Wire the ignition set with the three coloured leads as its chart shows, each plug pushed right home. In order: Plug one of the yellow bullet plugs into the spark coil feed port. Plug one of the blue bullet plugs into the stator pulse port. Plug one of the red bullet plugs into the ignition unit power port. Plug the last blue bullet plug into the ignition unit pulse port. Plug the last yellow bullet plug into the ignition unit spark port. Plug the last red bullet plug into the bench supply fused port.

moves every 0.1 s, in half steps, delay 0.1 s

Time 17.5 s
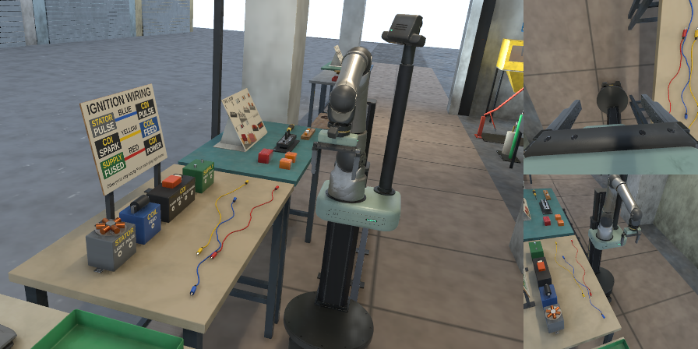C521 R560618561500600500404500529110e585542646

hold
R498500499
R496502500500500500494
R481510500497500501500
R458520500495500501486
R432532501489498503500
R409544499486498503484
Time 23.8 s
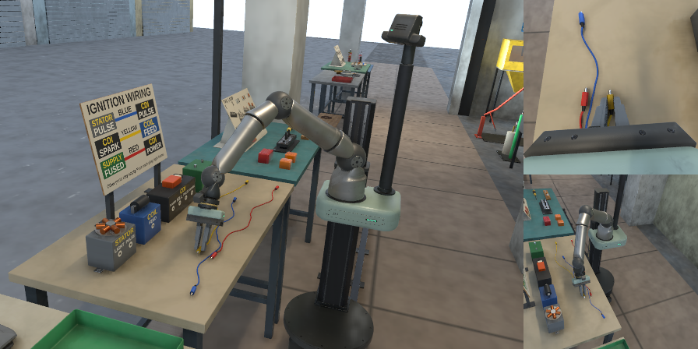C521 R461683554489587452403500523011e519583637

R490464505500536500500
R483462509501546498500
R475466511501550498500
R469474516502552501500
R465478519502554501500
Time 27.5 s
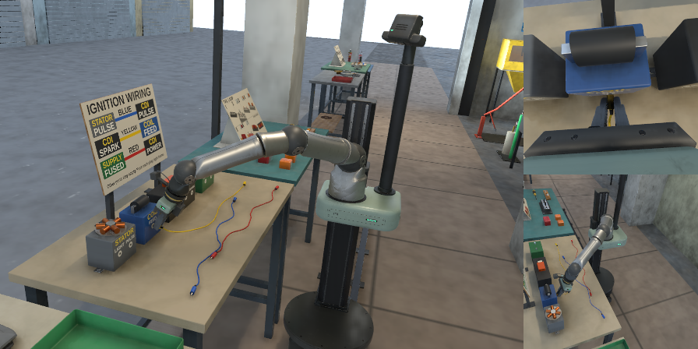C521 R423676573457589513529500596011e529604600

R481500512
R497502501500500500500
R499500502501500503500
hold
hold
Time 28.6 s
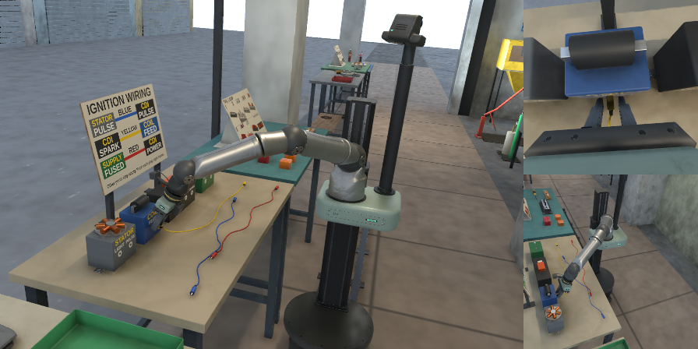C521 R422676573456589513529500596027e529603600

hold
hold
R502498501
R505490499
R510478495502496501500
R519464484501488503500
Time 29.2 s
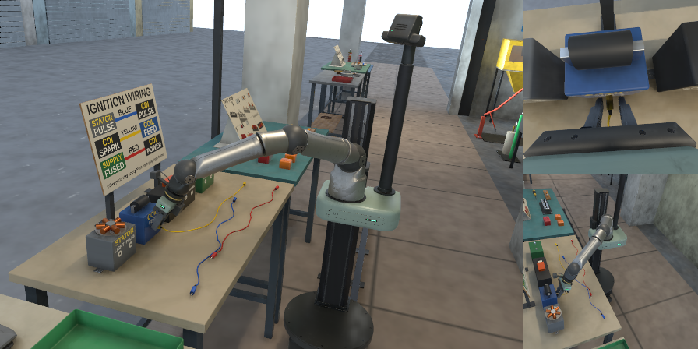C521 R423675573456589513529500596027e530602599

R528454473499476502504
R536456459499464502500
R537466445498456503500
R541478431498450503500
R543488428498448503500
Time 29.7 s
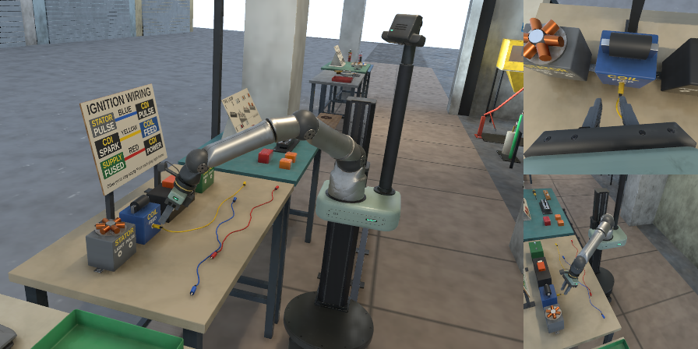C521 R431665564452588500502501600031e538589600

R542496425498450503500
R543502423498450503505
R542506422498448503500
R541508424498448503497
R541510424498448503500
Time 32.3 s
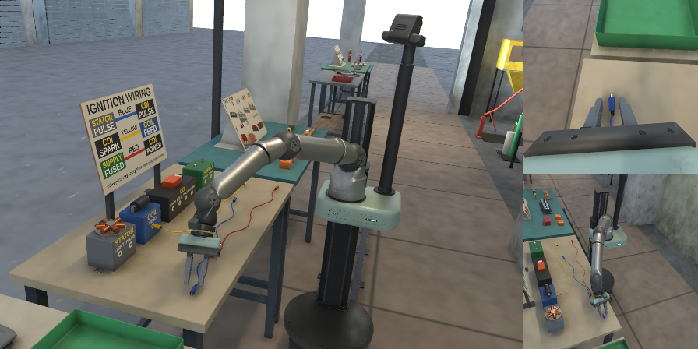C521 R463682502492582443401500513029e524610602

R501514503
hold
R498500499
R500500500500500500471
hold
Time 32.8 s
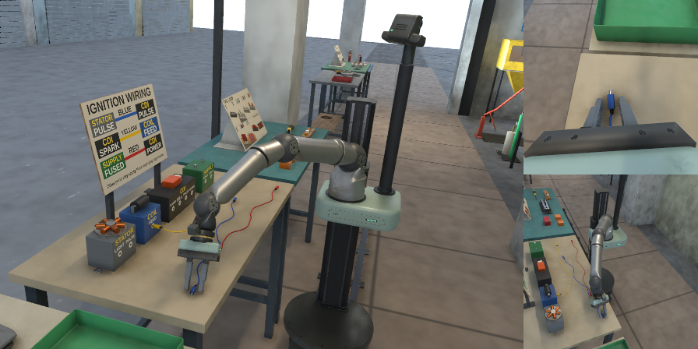C521 R463685503493582443401500513029e524611602

hold
hold
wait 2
R498498499
R498496499
R500486500498504499500
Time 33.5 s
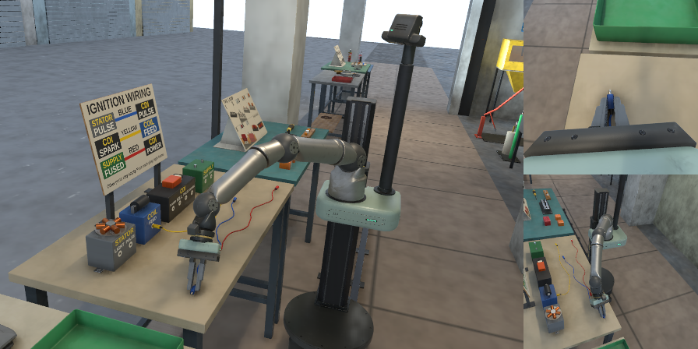C521 R463685503493582443401500513011e524611602

R499474502497508498500
R491462507495520497500
R486456512492532493500
R479454520489540491500
R469462528487546490500
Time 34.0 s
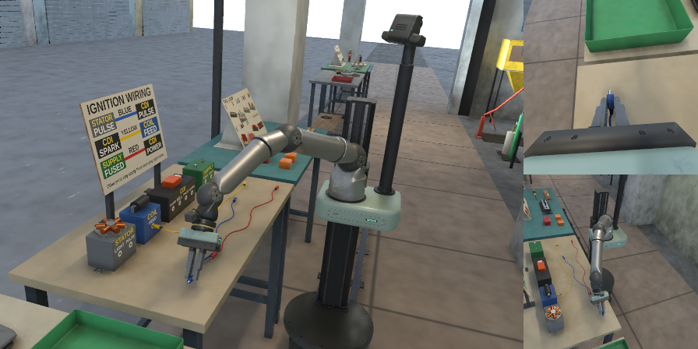C521 R461676505485579441405505531011e525603604

R462472536486548492500
R460478539486548492500
R456486542486548489500
R455492543486548489500
R453496544487550490500
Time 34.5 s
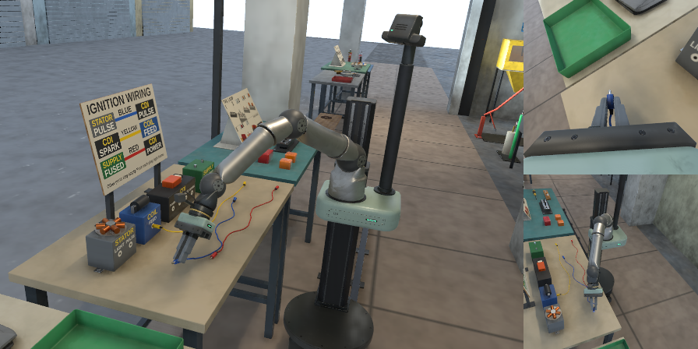C521 R450670515465574442430520568011e529592608

R454500542487550490500
R452502541486548492500
R452504541486548492500
R452510541487550490500
R453512539487550490500
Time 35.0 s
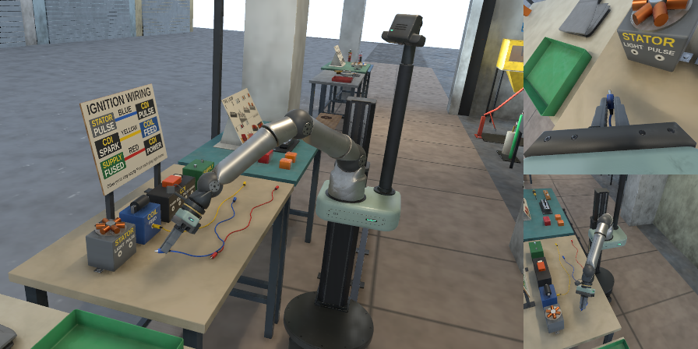C521 R436670527447571453470536588011e533591604

R451514538487548490500
R451514536486548492500
R451516531488544493500
R456516527488538493500
R465514519491528495500
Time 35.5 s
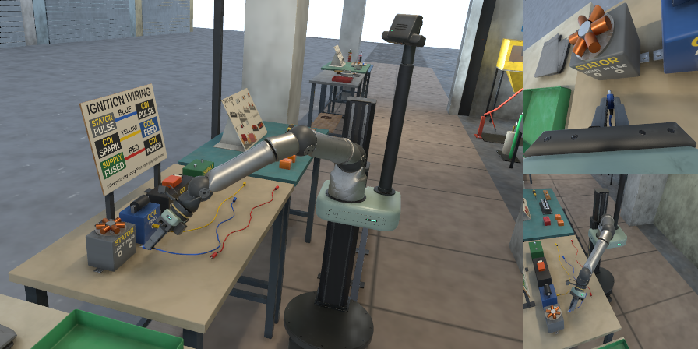C521 R423674536437572470513548587011e536602594

R477512512495518497500
R487506506498508499500
hold
R499500502
hold
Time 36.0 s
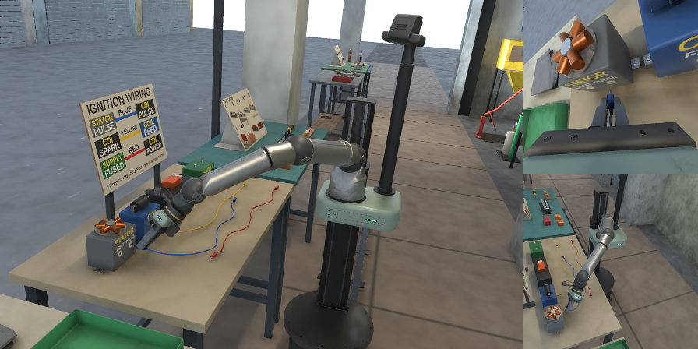C521 R418676538435572475524550583011e534609592

hold
R499500502
R495500504
R494500506
R495500504
R495498504
R494498506500502500500
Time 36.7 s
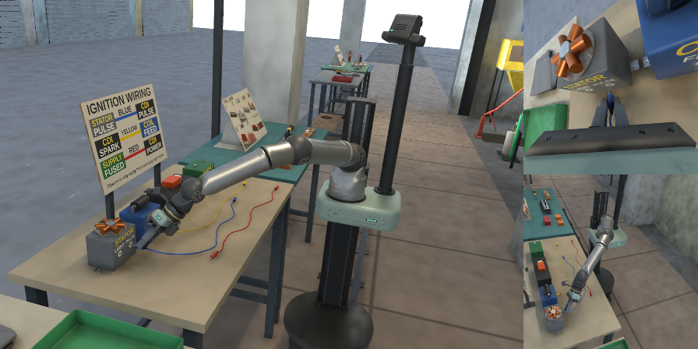C521 R417676539435572475524550583011e533609593

R492500505
R493500503
R491500504
R491500504
R490500505
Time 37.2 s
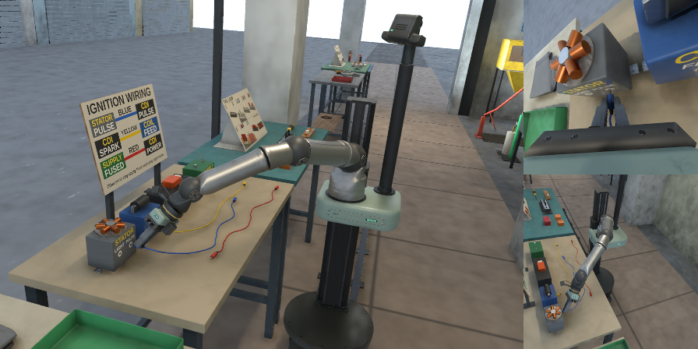C521 R415676540435572476525550583011e532611594

R489500507
R486502508
R485502510
R484502511
R480502514
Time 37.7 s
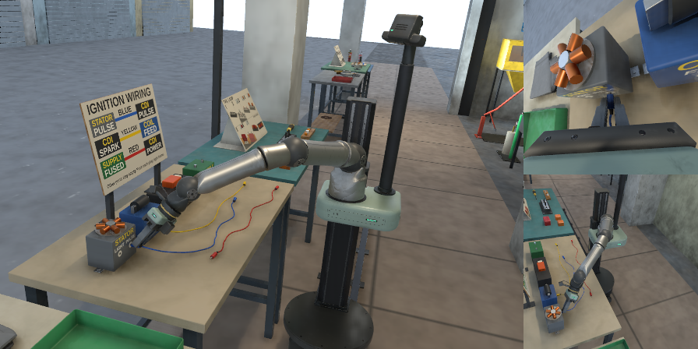C521 R414676541436573475525550583011e530612595

R480502514
R479500515
R475500518
R499500502500500500500
R501500503501502503500
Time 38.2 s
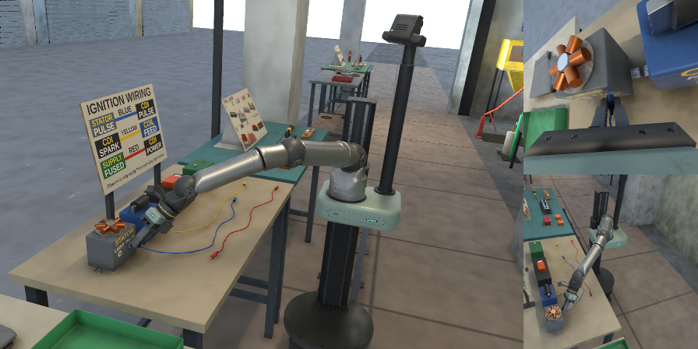C521 R413676541437573474525550583012e528613596

hold
hold
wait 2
R500500500500500500500
hold
hold
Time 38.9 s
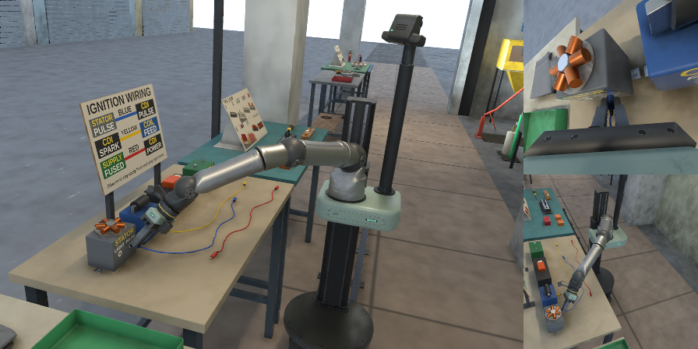C521 R413676541436573474524550583011e529613596

hold
R500500500500500500516
hold
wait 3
R502498501
R504496505502502501500
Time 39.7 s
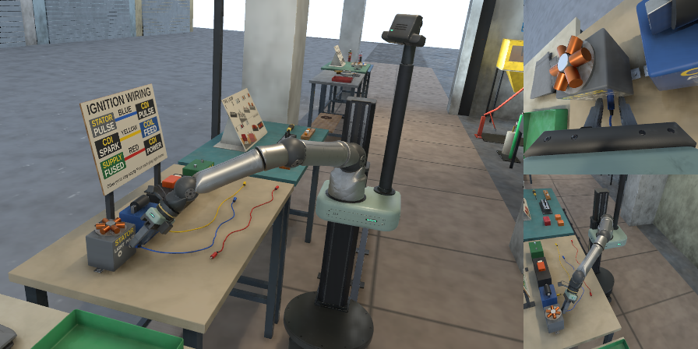C521 R413676541436573474524550583027e529613596

R512488507503500502500
R521480508503496502500
R530468509505486503500
R540464510510474503505
R551466512514464504500
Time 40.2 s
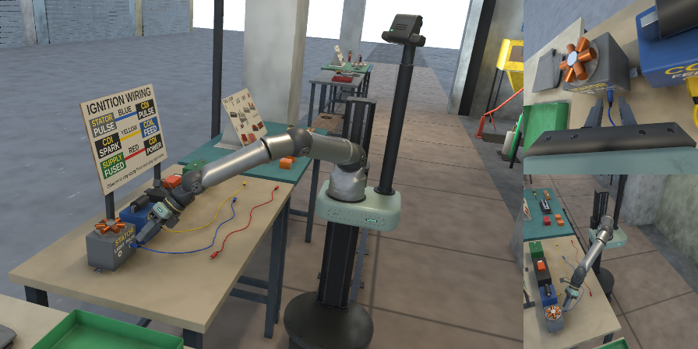C521 R418671543436572473517548586027e533603596

R560472513517456503500
R564480510519452504500
R566488511519452507500
R568496511519450507500
R570498512519450504504
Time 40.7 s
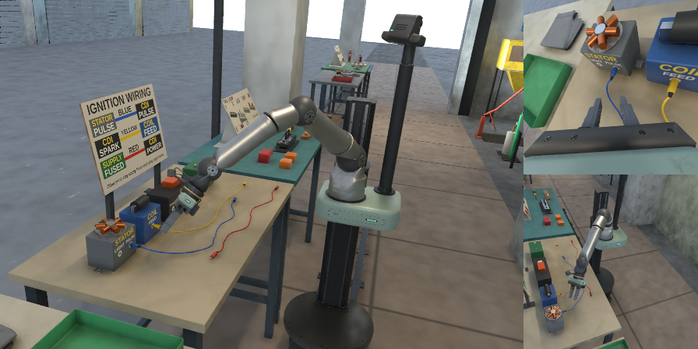C521 R436665546446574460476532592032e536581610

R568502511519452504500
R569508509520452505500
R568512511520450505500
R568514511519450504500
R568520508519452504500
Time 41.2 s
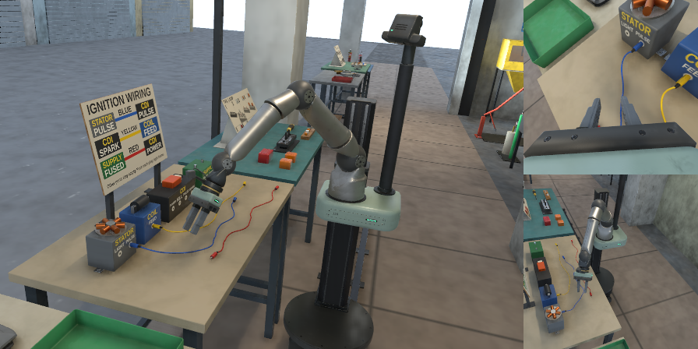C521 R455666549463580452434514574036e535571625

R567524505517452506500
R560530501517456506503
R550534498517460503500
R536532491512470503495
R519526492506482501500
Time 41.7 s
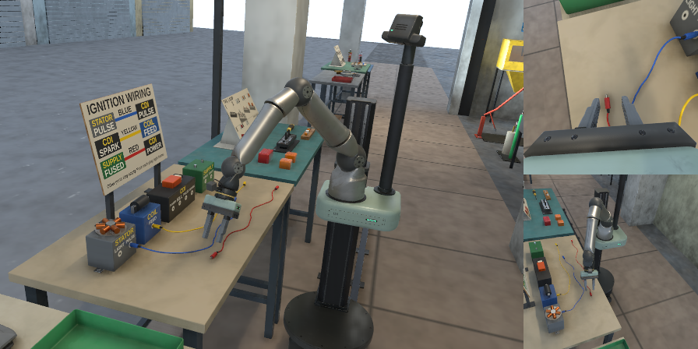C521 R471674550478586454409500542039e534569630

R510516495503492499500
R502508497
R501502498500500500500
hold
hold
R500504500500500500503
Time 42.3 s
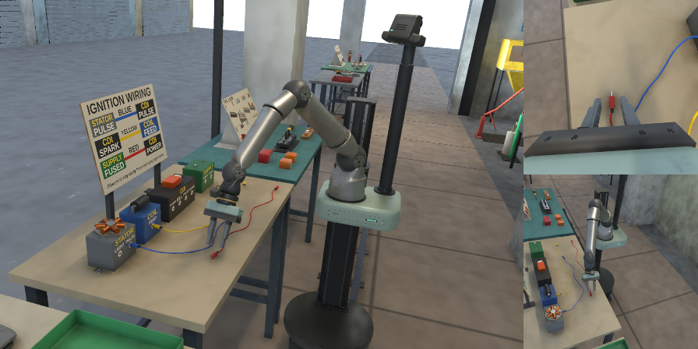C521 R473677549481587454407499537034e532571629

R500510500500500500495
R499524502498502499500
R499536502499506497491
R500536500
R501526498500502500500
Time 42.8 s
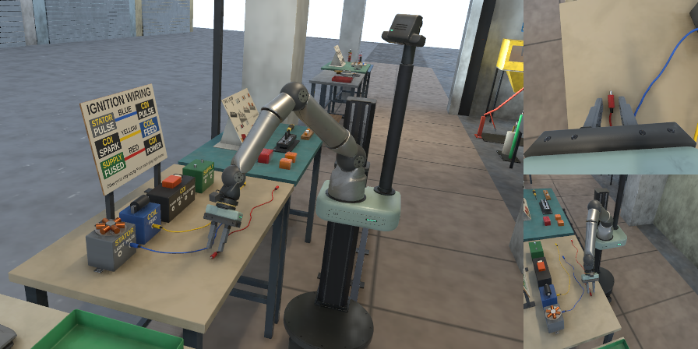C521 R473682549481587454408500539028e530573628

R499516502
hold
R500502500
R500500500500500500472
R500500500
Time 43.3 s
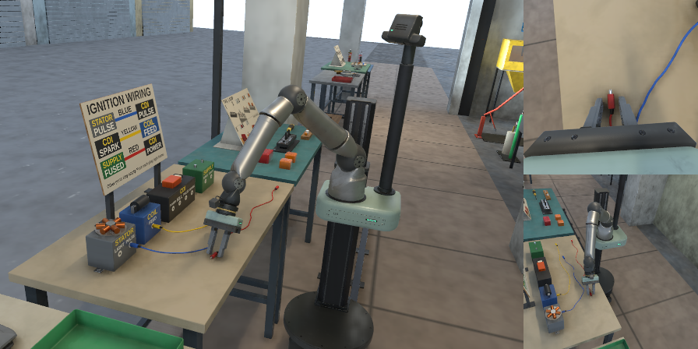C521 R473686549480587454408500540028e529575627

hold
hold
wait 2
R500498500
R500494500500502500500
R498484503500506500500
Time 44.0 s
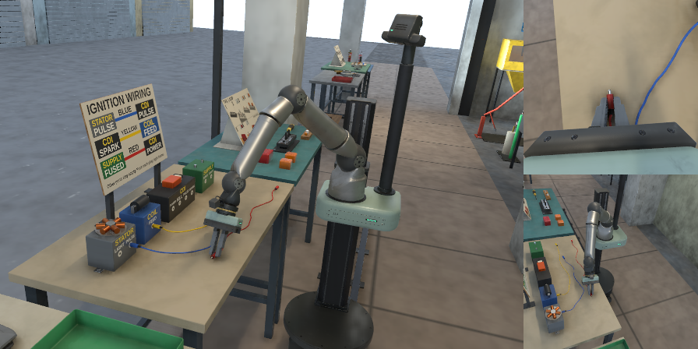C521 R473686549480587454408500539011e529575627

R495470509500510500500
R489454522500524500500
R485448537500538500500
R479454555500546500500
R470464570500552500500
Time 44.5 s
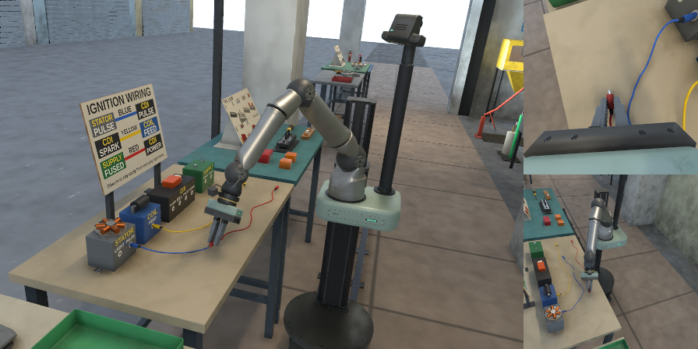C521 R471676554472587458417500556011e537568626

R464474579500554500500
R464484583502554501500
R460494586503554499500
R459498585500554500500
R455502583500554500500
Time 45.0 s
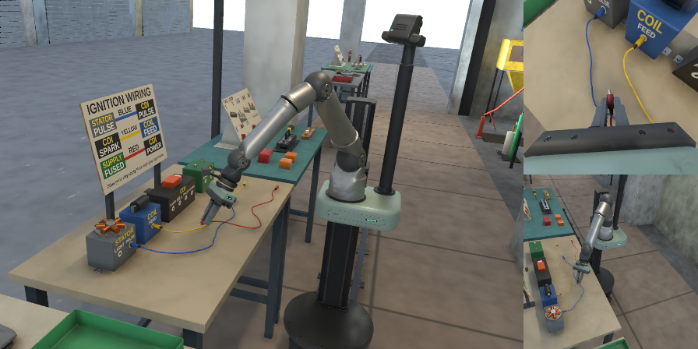C521 R461670575456587477454500589011e549562620

R456508581502554501500
R454514577502554501500
R450516572502554501500
R448518564501548498500
R450520552500540500500
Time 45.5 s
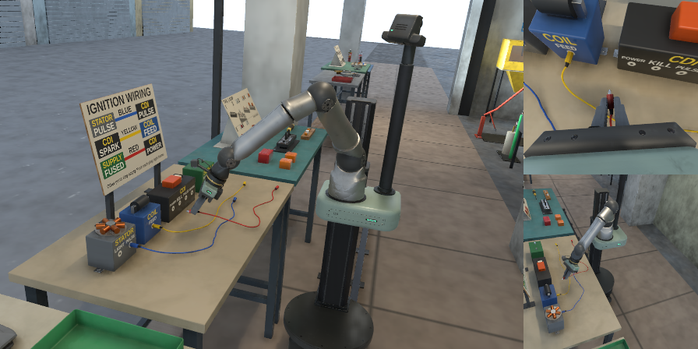C521 R448672597450587502505501600011e550570608

R461518537502528501500
R473512521502518501500
R485506510500508500500
hold
R499502502500500500500
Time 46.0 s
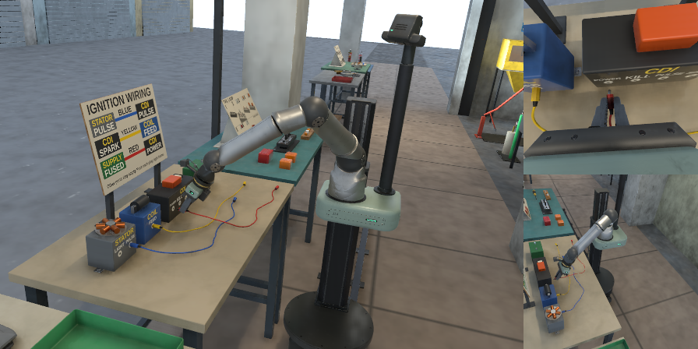C521 R438676606453587514528500596011e544579603

hold
hold
hold
hold
R496500500
R493500500
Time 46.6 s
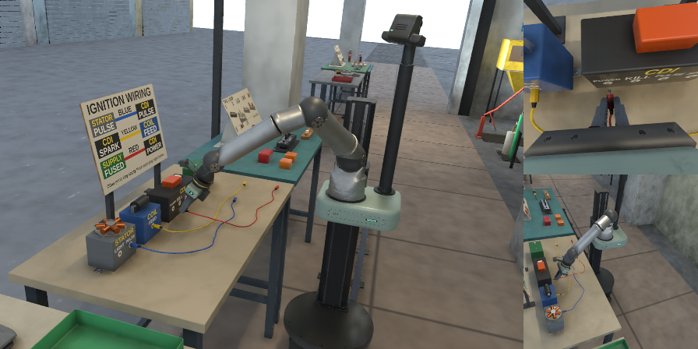C521 R438676606453587514528500596011e544580603

R490500501499500497500
R490500501
R490500501
R492500502
R491500504
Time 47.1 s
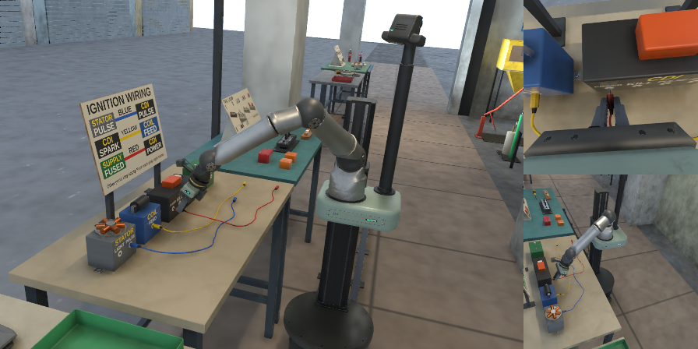C521 R436676606454588514528500596011e542581604

R489500503
R488500504
R488500504
R485500505
R483502509
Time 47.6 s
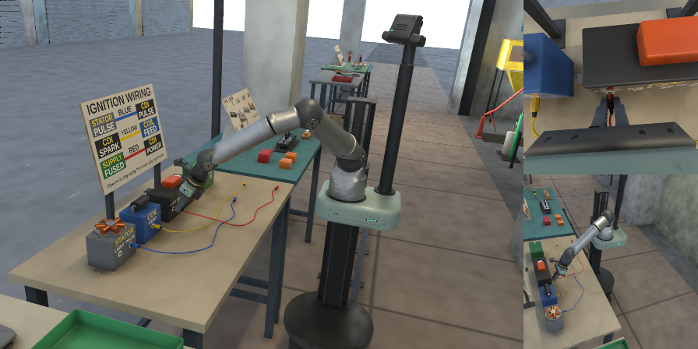C521 R434676607454588514528500596011e540582604

R480502509
R482502510
R479502511
R499502502500500500500
R499502502501500503500
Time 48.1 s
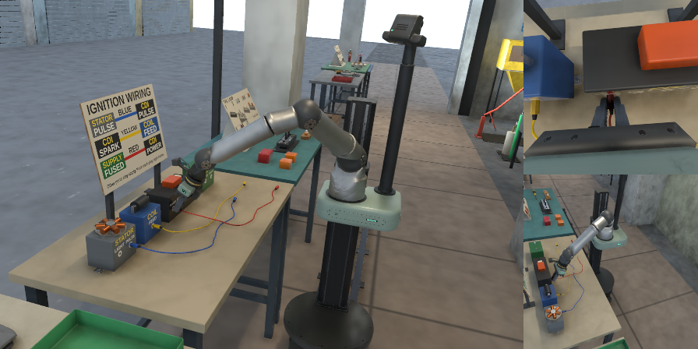C521 R433676607455589513528500596012e539582605

hold
hold
hold
hold
R498500503500502500515
hold
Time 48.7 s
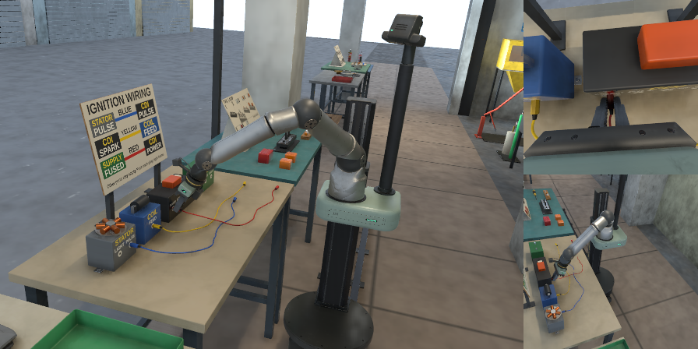C521 R433676607454588513528500596012e539582605

hold
R502500501
hold
hold
R504494498
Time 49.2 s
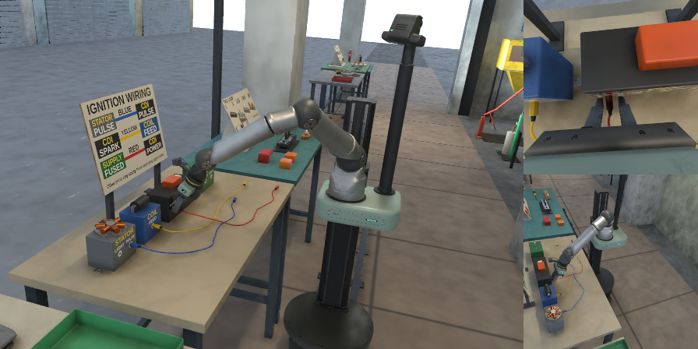C521 R433676607454588514529500596027e539582605

R511480497502502501500
R521466501501510503504
R533456511499522502500
R547454526500534500500
R560462540503544499500
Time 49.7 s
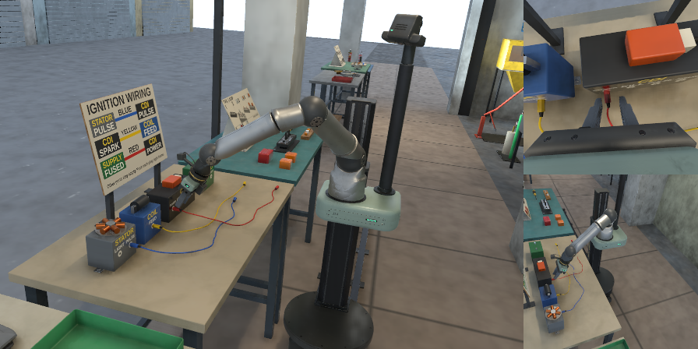C521 R437670608455587517537501593031e545578603

R564474552503550499500
R568488562500554500500
R569498567500556500505
R568506569502556501500
R567512571503554499500
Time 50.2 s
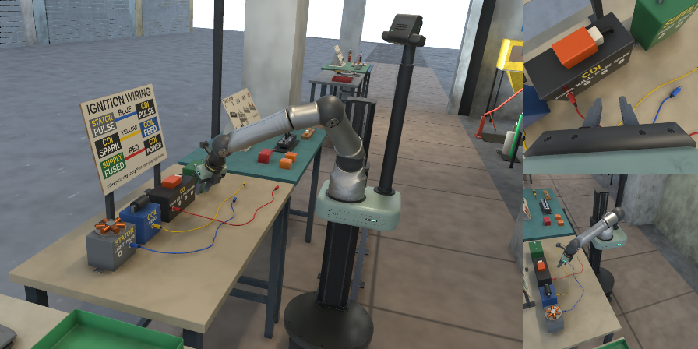C521 R455663623467587536575501566036e557577596

R566518570503554499500
R564520569502554501500
R562524568502554501500
R558528567500552500503
R551532563500548500500
